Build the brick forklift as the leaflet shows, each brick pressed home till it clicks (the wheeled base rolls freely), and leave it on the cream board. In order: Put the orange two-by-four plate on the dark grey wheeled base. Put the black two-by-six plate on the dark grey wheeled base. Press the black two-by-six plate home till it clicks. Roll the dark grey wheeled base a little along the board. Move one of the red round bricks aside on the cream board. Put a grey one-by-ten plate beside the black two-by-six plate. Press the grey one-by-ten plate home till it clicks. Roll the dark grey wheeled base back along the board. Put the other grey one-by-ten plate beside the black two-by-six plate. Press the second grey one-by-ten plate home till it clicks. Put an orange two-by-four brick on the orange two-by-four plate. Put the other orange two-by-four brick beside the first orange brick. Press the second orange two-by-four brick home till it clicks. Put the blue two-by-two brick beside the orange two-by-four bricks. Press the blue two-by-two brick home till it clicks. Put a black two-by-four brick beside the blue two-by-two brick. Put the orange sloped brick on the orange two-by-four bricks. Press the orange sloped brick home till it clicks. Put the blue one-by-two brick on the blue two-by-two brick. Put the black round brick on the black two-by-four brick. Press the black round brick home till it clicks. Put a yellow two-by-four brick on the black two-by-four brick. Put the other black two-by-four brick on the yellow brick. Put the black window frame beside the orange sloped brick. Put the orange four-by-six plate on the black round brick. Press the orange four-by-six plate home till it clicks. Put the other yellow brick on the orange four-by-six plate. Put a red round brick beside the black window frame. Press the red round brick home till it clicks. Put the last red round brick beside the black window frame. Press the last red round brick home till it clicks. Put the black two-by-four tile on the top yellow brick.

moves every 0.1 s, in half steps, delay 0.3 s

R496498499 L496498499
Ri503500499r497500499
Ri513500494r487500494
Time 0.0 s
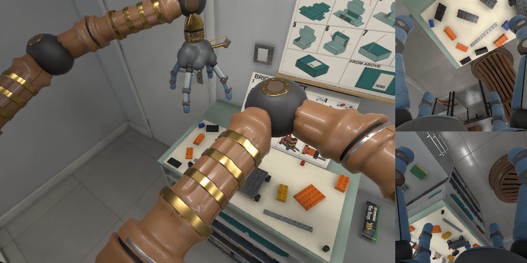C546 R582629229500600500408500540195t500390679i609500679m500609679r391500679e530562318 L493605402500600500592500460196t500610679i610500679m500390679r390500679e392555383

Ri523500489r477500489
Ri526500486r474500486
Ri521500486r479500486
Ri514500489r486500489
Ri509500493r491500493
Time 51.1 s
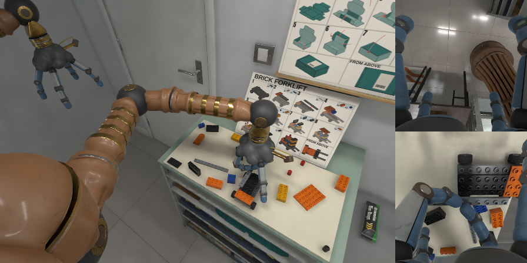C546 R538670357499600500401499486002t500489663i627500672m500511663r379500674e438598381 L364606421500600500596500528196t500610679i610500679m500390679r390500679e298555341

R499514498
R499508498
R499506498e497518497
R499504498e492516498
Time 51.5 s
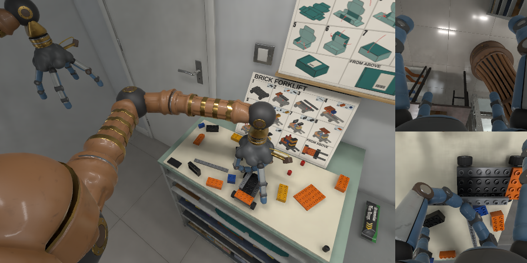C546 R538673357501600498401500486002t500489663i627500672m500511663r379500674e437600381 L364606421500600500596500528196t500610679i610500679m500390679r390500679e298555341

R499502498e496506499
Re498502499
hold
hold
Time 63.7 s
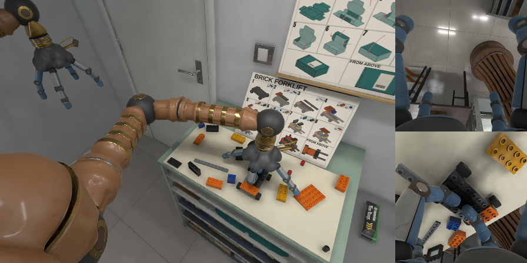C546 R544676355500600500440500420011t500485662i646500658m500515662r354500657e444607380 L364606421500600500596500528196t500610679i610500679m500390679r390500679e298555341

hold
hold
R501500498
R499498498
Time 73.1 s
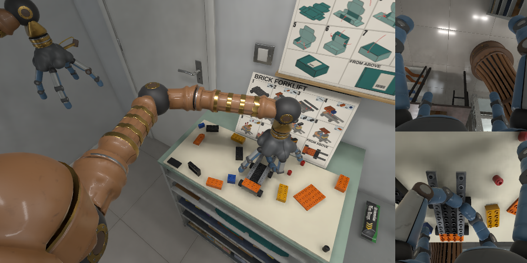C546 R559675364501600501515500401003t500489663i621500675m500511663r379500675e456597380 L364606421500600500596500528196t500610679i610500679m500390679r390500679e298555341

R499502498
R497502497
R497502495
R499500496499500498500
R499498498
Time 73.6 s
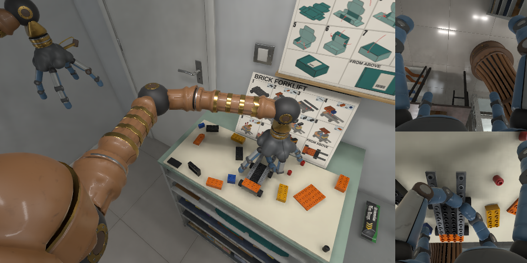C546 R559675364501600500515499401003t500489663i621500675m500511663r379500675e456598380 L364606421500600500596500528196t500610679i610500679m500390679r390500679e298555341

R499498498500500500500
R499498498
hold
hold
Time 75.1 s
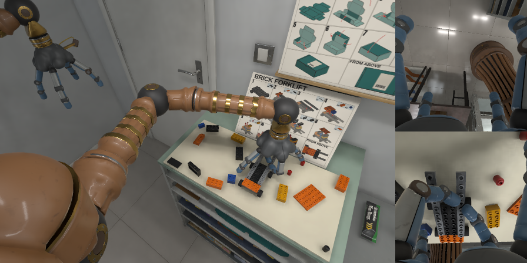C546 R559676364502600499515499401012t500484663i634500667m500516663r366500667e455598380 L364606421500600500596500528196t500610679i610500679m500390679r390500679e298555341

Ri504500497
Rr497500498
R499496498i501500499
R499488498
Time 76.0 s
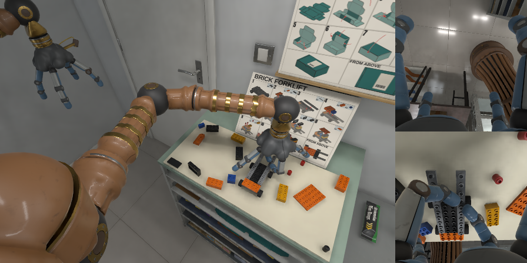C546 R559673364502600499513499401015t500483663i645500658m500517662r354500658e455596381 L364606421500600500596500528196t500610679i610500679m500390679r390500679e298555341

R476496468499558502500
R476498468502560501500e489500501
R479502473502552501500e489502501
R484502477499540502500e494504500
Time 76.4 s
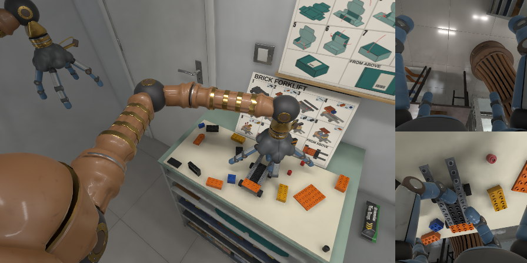C546 R555670359501600499478499402027t500476663i646500657m500523663r354500658e453593381 L364606421500600500596500528196t500610679i610500679m500390679r390500679e298555341

R490504483499526502500
R495504490500516500500
R495502494
hold
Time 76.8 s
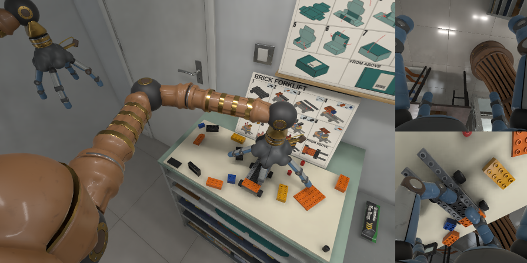C546 R551671354500600500444500417027t500476663i646500657m500523663r354500658e452593381 L364605421500600500596500528196t500610679i610500679m500390679r390500679e298555341

hold
hold
R501504498
R501512498
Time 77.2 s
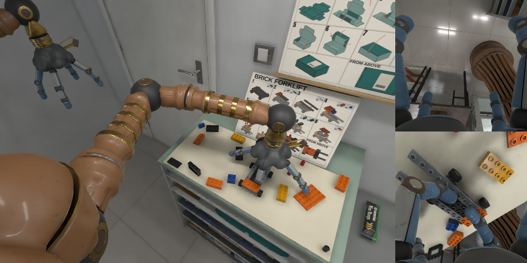C546 R550672353500600500441500419027t500476663i646500657m500523663r354500658e451594381 L364606421500600500596500528196t500610679i610500679m500390679r390500679e298555341

R501512498
R499510498
R499510498
R499512498
R499514498
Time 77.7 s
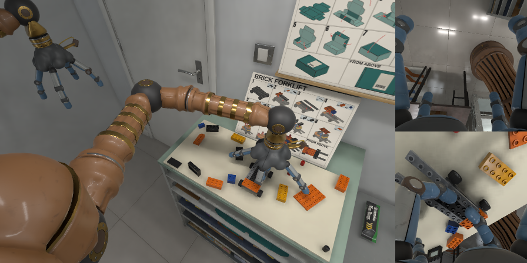C546 R551674353500600500441500419027t500476663i646500657m500523663r354500658e451595381 L364606421500600500596500528196t500610679i610500679m500390679r390500679e298555341

R497518497m500502501
R499522498t500498502
R499526498
Rt500499502i497500503m500500501r502500501
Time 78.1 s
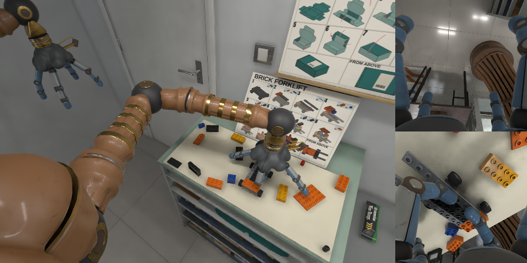C546 R551676353500600500441500419024t500478661i646500657m500522660r354500658e451596381 L363605420500600500596500528196t500610679i610500679m500390679r390500679e298555341

R499518498t500500502i494500505m500498501r506500505
R499508498i492500506r507500506
R499496498i492500506r508500506
R499488498i492500506r508500506
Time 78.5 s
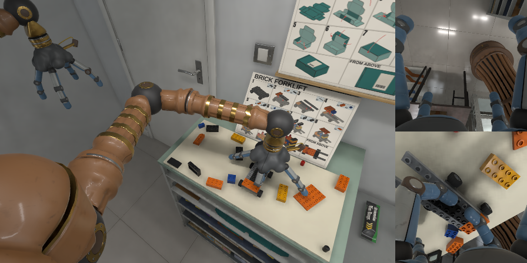C546 R551677353501600500441501419022t500479659i644500659m500521658r356500659e452597381 L363606420500600500596500528196t500610679i610500679m500390679r390500679e298556341

R497484495i492500505m500500501r508500506
R497484495t500497503i509500493m500504503r490500492
R499488498t500495502i511500492m500507503
Ri509500493r489500491
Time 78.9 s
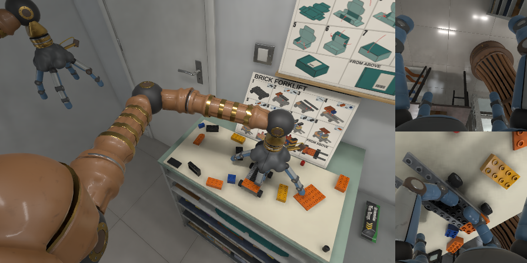C546 R551676353500600500441500419021t500479661i634500666m500519660r365500666e451596381 L364606421500600500596500528196t500610679i610500679m500390679r390500679e298555341

R499496498i505500496
R499498498t500499500
hold
hold
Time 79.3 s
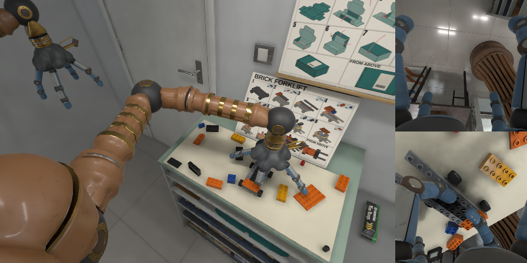C546 R551674353500600500441500419032t500474663i643500660m500525663r355500658e451595381 L364605421500600500596500528196t500610679i610500679m500390679r390500679e298555341

hold
R495488496500502500500
R487478496500504500500
R461476497500510500500
R433482495500520500500t500502500m500498500
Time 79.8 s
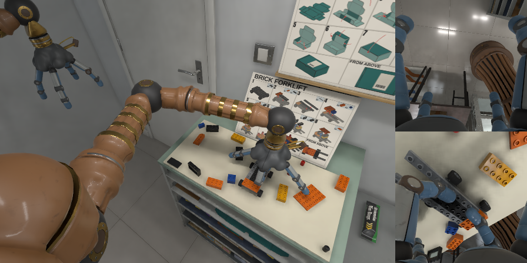C546 R551674353500600500441500420033t500474663i646500657m500526663r354500657e451594381 L364605421500600500596500528196t500610679i610500679m500390679r390500679e298555341

R404488495500530500500t500502499i498500502m500497498r501500501
R381494492500534500500t500502500i499500500m500498500r501500500
R373498492499536502500i500500499
R376500491499538502500i501500499r499500499e375496480
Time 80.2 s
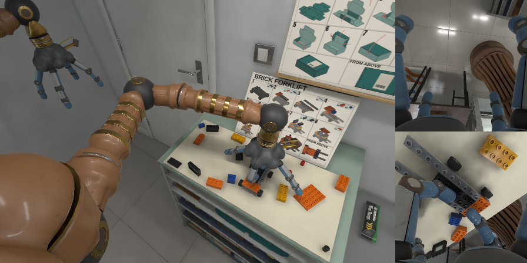C546 R540670353500600500431500427031t500475663i646500657m500525663r354500657e437591382 L364605421500600500596500528196t500610679i610500679m500390679r390500679e298555341

R392502491499532502500r497500497e388500476
R414506494499526502500r497500497
R443510496499516502500r495500496
R470510497499508502500
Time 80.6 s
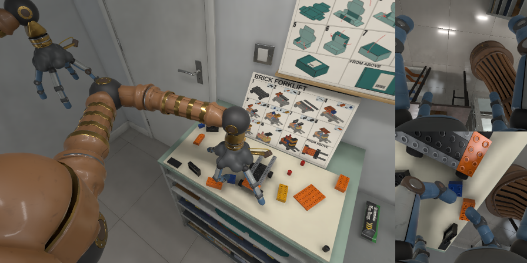C546 R510670351501600501413501451029t500476663i646500657m500524663r358500661e411590378 L363605421500600500596500528196t500610679i610500679m500390679r390500679e298555341

R486506498499504502500r495500496
Rr496500497
Rr499500498
hold
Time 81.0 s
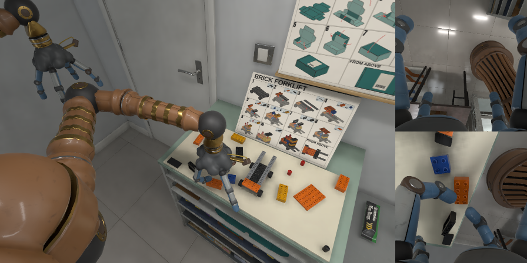C546 R502672351501600501409501459029t500476663i646500658m500524663r356500660e402589375 L364606421500600500596500528196t500610679i610500679m500390679r390500679e299555341

Rr499500499
Rr495500496
Rr495500496
Rr498500498
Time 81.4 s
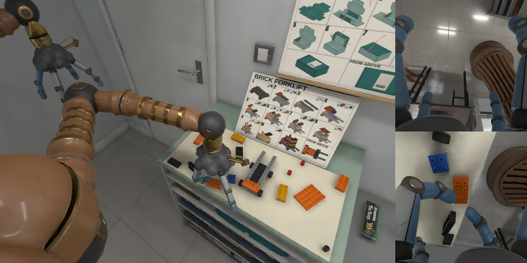C546 R502672351500600500409500459029t500476663i646500658m500524663r358500661e402589376 L364606421500600500596500528196t500610679i610500679m500390679r390500679e298555341

hold
Rr499500499
hold
hold
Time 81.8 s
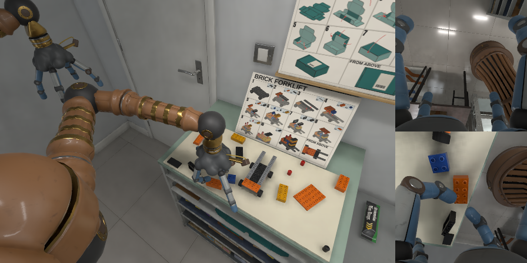C546 R502672351500600500409500459029t500476663i646500658m500524663r355500659e402589376 L364606421500600500596500528196t500610679i610500679m500390679r390500679e298555341

R501510498
R501522498
R499528498
R499528498
R499522498500500500500
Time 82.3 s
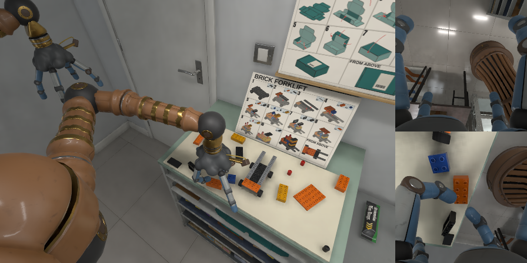C546 R502674351500600500409500459029t500476663i646500658m500524663r355500659e402591376 L364605421500600500596500528196t500610679i610500679m500390679r390500679e298555341

R499516498
R499510498
R499504498
R499500498
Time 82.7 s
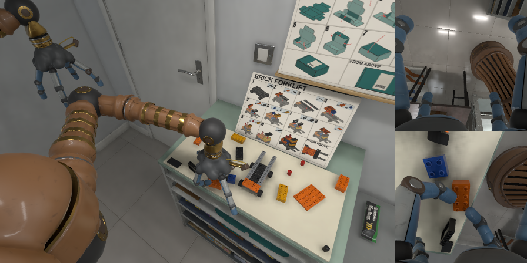C546 R502680351500600500409500459029t500476663i646500658m500524663r355500659e403594375 L364606421500600500596500528196t500610679i610500679m500390679r390500679e298555341

hold
Rt500505500m500495500r499500499
hold
Rt500505500m500495500
Rt500501498i499500501m500497497
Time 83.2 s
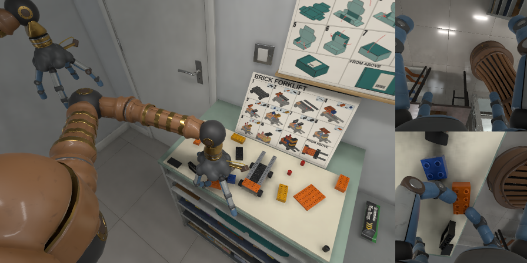C546 R502681351500600500409500459028t500476663i646500658m500524663r355500659e403595375 L364606421500600500596500528196t500610679i610500679m500390679r390500679e298555341

Rt500502497i494500505m500496496r501500501
Ri492500506r503500502
Ri492500506r504500503
Ri493500505r503500503
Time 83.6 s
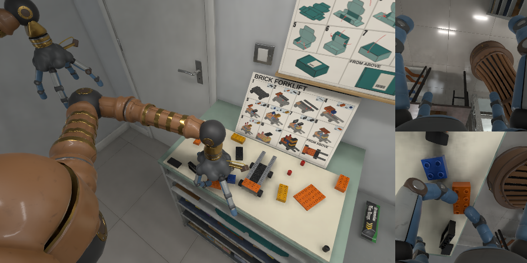C546 R502681351500600500409500459025t500478663i644500659m500522663r357500660e403595375 L364606421500600500596500528196t500610679i610500679m500390679r390500679e298555341

Rr506500505
Ri496500503m500497498
Ri497500503r503500502
R499492498r499500499
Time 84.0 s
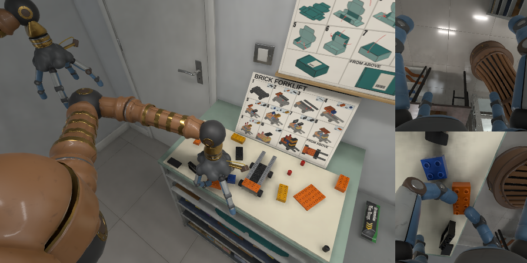C546 R502681351500600500409500459025t500478663i636500665m500523663r360500663e403595375 L364606421500600500596500528196t500610679i610500679m500390679r390500679e298555341

R499482498m500496498r499500499
R503466497i499500500r502500501
R510446495500502500500i501500499
R532442491500508500500i500500499r503500502
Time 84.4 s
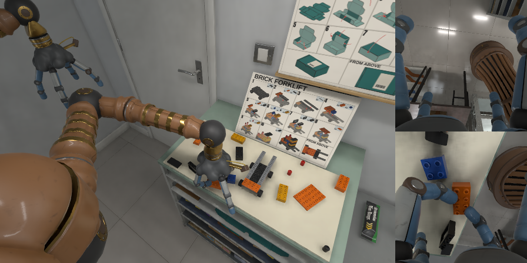C546 R502680351500600500409500459025t500478663i633500668m500523663r364500666e403594375 L364606421500600500596500528196t500610679i610500679m500390679r390500679e298555341

R563452485500514500500
R587470480500520500500
R605488477500524500500
R601498475500522500500
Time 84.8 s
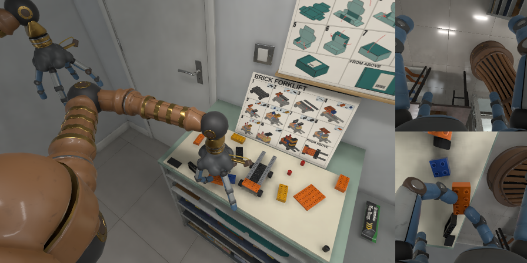C546 R507670350500600500407500463025t500478663i632500668m500523663r367500668e411587378 L363605421500600500596500528196t500610679i610500679m500390679r390500679e298555341

R583500479502520501500
R559502484502514499500
R534504489501508498500
R514504494
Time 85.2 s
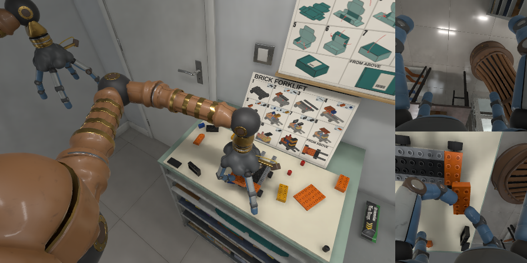C546 R529668345499600500402499479025t500478663i632500668m500523663r368500668e436587382 L364606421500600500596500528196t500610679i610500679m500390679r390500679e298555341

R505500497501502498500
hold
R499498498501500498500
hold
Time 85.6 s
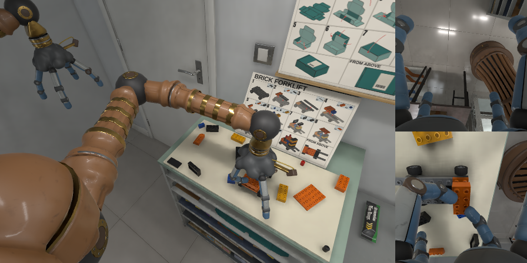C546 R536669344499600500401499485025t500478663i632500668m500523663r368500668e441587382 L363606421500600500596500528196t500610679i610500679m500390679r390500679e298555341

R499500498
R501502498
R501504498498500501500
R499504496
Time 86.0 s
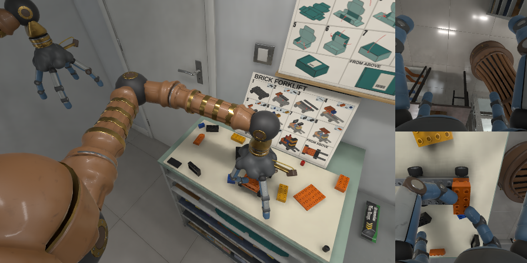C546 R536669344500600501401500485025t500478663i632500668m500523663r368500668e441588382 L364606421500600500596500528196t500610679i610500679m500390679r390500679e298555341

R499502496
R499500498
hold
hold
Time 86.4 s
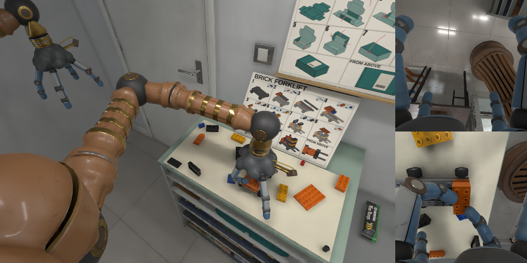C546 R536670344499600499401499485025t500478663i632500668m500523663r368500668e441588382 L364606421500600500596500528196t500610679i610500679m500390679r390500679e298555341

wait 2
R499500498
R499502498
R499504498
R499508498
R499510498
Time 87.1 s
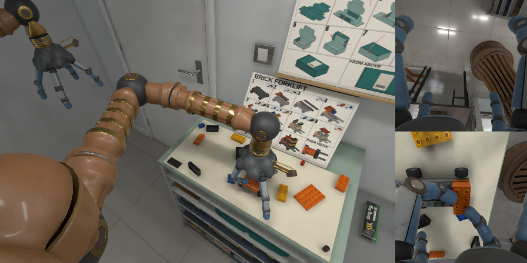C546 R536670344499600499401499485025t500478663i632500668m500523663r368500668e441589382 L364606421500600500596500528196t500610679i610500679m500390679r390500679e298555341

R499514498
R499518498
R499522498
R499526498
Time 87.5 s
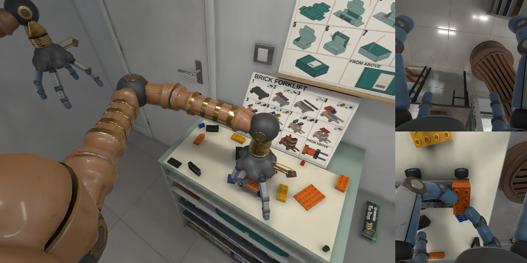C546 R536671344500600500401500485026t500478662i632500668m500523662r368500668e441589382 L363605420500600500596500528196t500610679i610500679m500390679r390500679e298555341

R499526498e494524498
R499528498
R499528498
hold
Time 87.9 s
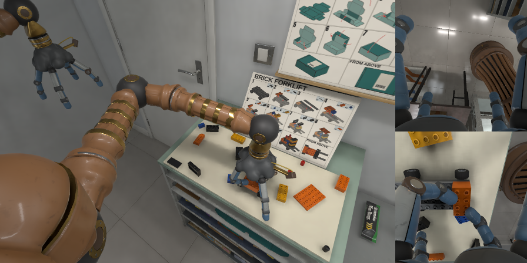C546 R536673344500600500401500485026t500478660i632500668m501524661r368500668e442591382 L363606420500600500596500528196t500610679i610500679m500390679r390500679e298555341

hold
hold
hold
hold
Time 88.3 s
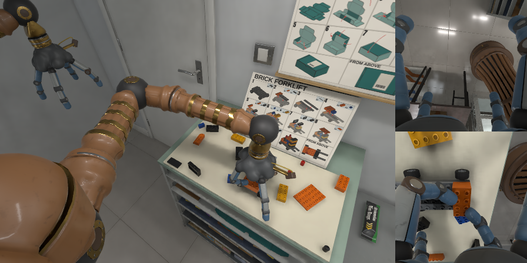C546 R536673344500600500401500485026t500478660i632500668m501524660r368500668e442591382 L363606420500600500596500528196t500610679i610500679m500390679r390500679e298555341

R499512498t500502501i500500501m500496501r501500500
R499498498t500501500i500500501m500498500r501500500
R499494498t500500499i499500500m500500499r499500500
R499492498t500498499i499500500m500502499r499500500
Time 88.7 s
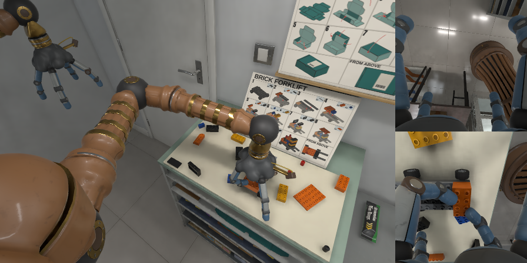C546 R536673344500600500401500485026t500478660i632500668m501524660r368500668e442591382 L363606420500600500596500528196t500610679i610500679m500390679r390500679e298555341

R497490495
Ri503500498r498500499
R497494497t500497502i509500494m500502502r492500494
Rt500497502i510500493m500502502r490500492
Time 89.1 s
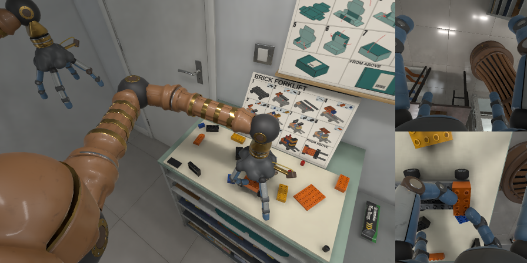C546 R537672344499600499401499485028t500477660i631500668m501524660r367500668e441590382 L364606421500600500596500528196t500610679i610500679m500390679r390500679e298555341

Rt500497502i510500493
R501500498i506500495m500502501r494500495
R501498498t500499501i504500497r496500496
R503490497500498500500i502500498
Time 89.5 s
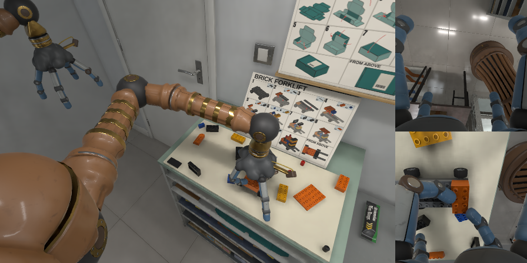C546 R536671344499600499401499485033t500474662i640500662m501526662r360500662e441590382 L364605421500600500596500528196t500610679i610500679m500390679r390500679e298555341

R509482496500494500500r499500499
R534480497502482501500r497500497
R561484499502468501500t500503500m499498500
R588488499500456500500t500501499m499498499r497500497
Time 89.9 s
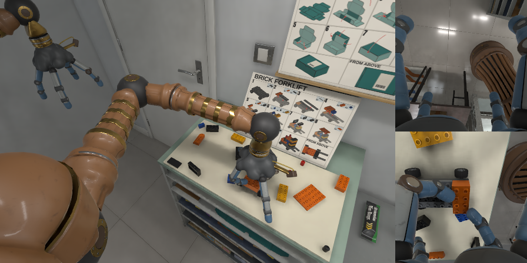C546 R537670344499600499401499484036t500472663i645500658m501528662r358500661e442589382 L364605421500600500596500528196t500610679i610500679m500390679r390500679e298555341

R609492499501446498500t500502499i495500505m500497499r499500499
R619496499502440499500t500501500i501500500m501500500r496500496
R623496499502438499500t500502499i498500502m500498499r497500497
R623496499503438497500i498500502r499500499
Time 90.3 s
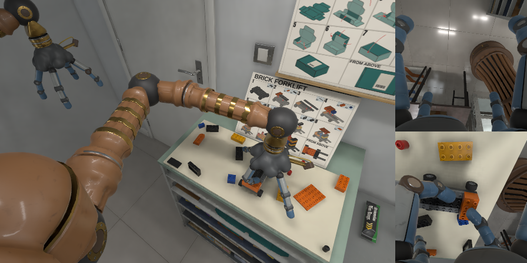C546 R553667344499600499410499457033t500474662i645500658m500527662r359500662e460589380 L364605421500600500596500528196t500610679i610500679m500390679r390500679e298555341

R623498499503438497500t500499500i501500499m500500501r494500495
R625498499503438497500t500501500i501500499m500499500r496500496e603516453
R625500499503438497500i499500501r498500498
R621506500503438497500i496500504r502500502
